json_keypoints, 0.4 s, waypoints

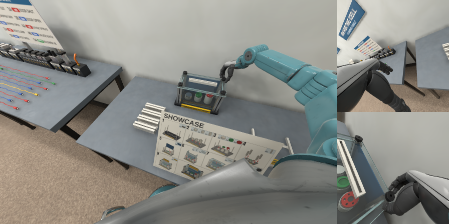R 574 -562 964, -1 0 -100, 97 -23 -1, 36, tips 15 21 124, 24 72 125, 7 72 126. L 423 377 1213, 0 0 -100, -100 0 0, 96, tips 15 12 123, 21 -106 124, 4 -106 125. Base. Head -20 52. Camera 127 -26 1390, 58 -21 -79, -34 -94 0
{"right": {"points": [574.7, -561.8, 1084.4, 546.4, -555.5, 964.7, 601.0, -568.3, 964.2], "thumb": [15.4, 21.2, 124.2], "index": [24.2, 72.3, 125.4], "middle": [6.6, 72.3, 125.6]}, "left": {"points": [423.5, 377.7, 1332.6, 365.3, 377.3, 1212.7, 481.3, 377.3, 1212.5], "thumb": [15.2, 12.0, 123.1], "index": [21.2, -105.7, 124.2], "middle": [4.1, -106.2, 125.3]}, "base": [0.0, 0.0, 0.000], "head": [-0.347, 0.906]}

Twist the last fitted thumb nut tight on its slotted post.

{"right": {"points": [574.1, -562.5, 1084.4, 546.2, -568.0, 964.5, 601.6, -557.5, 964.4], "thumb": [15.6, 20.6, 124.3], "index": [24.2, 72.4, 125.4], "middle": [6.6, 72.4, 125.5]}, "left": {"points": [423.6, 377.5, 1332.6, 365.4, 377.3, 1212.7, 481.4, 377.2, 1212.5]}, "base": [-0.1, -0.1, 0.000]}
